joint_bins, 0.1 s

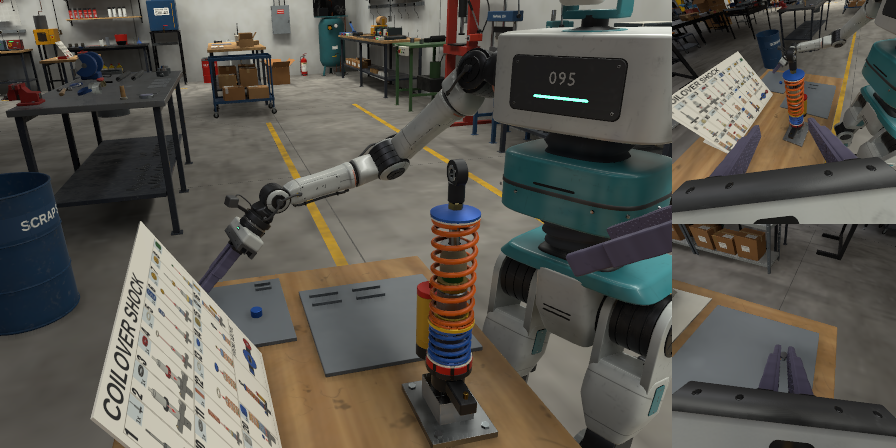R joints 16 44 -7 64 -135 37 1, 594 -574 777, 69 -16 -70, -23 -97 -1, 12. L joints 56 72 -42 95 -49 81 -64, 450 256 1110, 8 -82 -57, -99 -10 0, 88. Torso joints 400. Base. Camera 984 512 1357, -54 -76 -37, -81 59 -4

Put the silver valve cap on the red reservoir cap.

114 135 132 147 137 128 126 13 128 128 128 128 128 128 128 175 128 128 128 128
